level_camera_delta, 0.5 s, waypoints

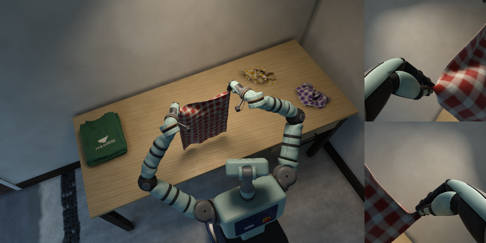R 144 1092 823, -27 85 46, -43 -53 73, 0, tips 10 39 105, 18 40 105, 3 42 107. L -126 1092 709, 2 88 47, -4 47 -88, 0, tips 11 -38 104, 19 -42 105, 4 -37 105. Base. Camera 2394, -8 86 50, 100 9 0

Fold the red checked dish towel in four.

R500500500t506532483i496480489m502486492 L500500500t506473485i496522488m501509494
